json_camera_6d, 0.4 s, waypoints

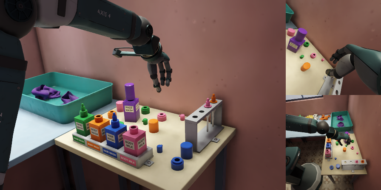R 61 -32 861, 16 89 43, 48 -45 75, 31, tips 15 24 124, 24 70 125, 6 70 125. Base. Camera 1269, -7 -93 -35
{"arm": {"position": [0.061, -0.032, 0.861], "rotation": [-0.862, -0.081, 0.501, 0.480, -0.450, 0.753], "gripper": 0.031, "thumb": [0.015, 0.024, 0.124], "index": [0.024, 0.070, 0.125], "middle": [0.006, 0.070, 0.125]}, "base": [0.000, 0.000, 0.000]}

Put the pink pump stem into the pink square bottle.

{"arm": {"position": [0.207, -0.006, 0.861], "rotation": [-0.758, -0.140, 0.637, 0.623, -0.445, 0.643], "gripper": 0.031, "thumb": [0.015, 0.023, 0.124], "index": [0.024, 0.070, 0.125], "middle": [0.006, 0.070, 0.125]}, "base": [0.000, 0.000, 0.000]}
